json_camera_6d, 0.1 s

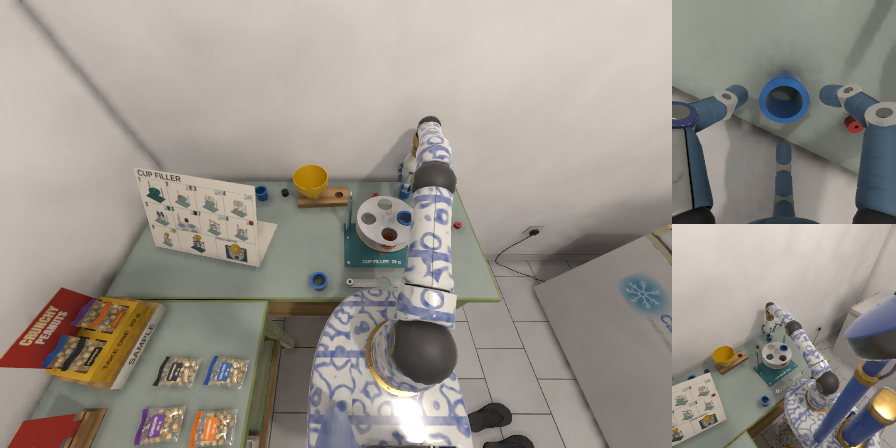R 304 -172 943, 0 57 82, -100 4 -3, 75, tips 0 -46 146, 39 23 146, -40 22 146. Base. Camera 757, 0 -57 -82
{"arm": {"position": [0.304, -0.172, 0.943], "rotation": [0.055, 0.821, -0.568, -0.998, 0.044, -0.033], "gripper": 0.075, "thumb": [0.000, -0.046, 0.146], "index": [0.039, 0.023, 0.146], "middle": [-0.040, 0.022, 0.146]}, "base": [0.000, 0.000, 0.000]}

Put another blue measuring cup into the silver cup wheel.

{"arm": {"position": [0.305, -0.161, 0.959], "rotation": [0.048, 0.822, -0.567, -0.999, 0.038, -0.029], "gripper": 0.076, "thumb": [0.000, -0.046, 0.146], "index": [0.039, 0.023, 0.146], "middle": [-0.040, 0.023, 0.146]}, "base": [0.000, 0.000, 0.000]}
